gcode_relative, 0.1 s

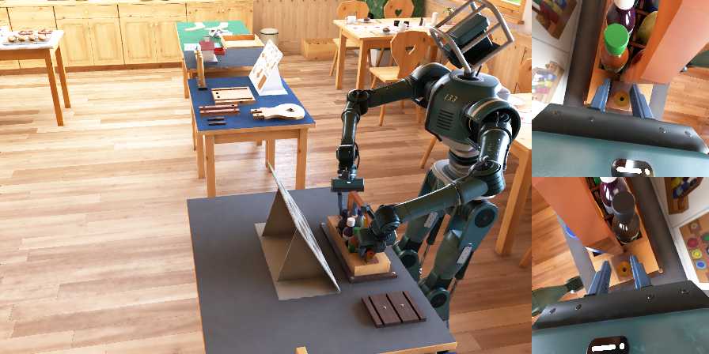R 496 148 933, 7 47 -88, 99 -17 -1, 35. L 507 370 927, 0 -47 -88, -100 0 0, 36. Base. Camera 1097 1603 1904, -18 -86 -47, -98 20 1

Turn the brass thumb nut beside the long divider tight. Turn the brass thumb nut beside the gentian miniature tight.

T1 G91 G1 X-1.9 Y-10.6 Z0.1 A0.0 B0.0 C0.0 S34.4
T2 G91 G1 X0.1 Y10.5 Z0.0 A0.0 B0.0 C0.0 S34.4
